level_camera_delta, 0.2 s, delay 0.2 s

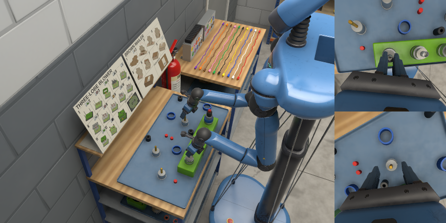R 95 1449 1400, -27 94 21, 62 0 78, 62. L 102 1412 1061, -27 94 21, 63 0 78, 18. Base. Camera 1557, -1 71 70, 100 2 0

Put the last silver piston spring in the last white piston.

L500510500500500500494 B500500500
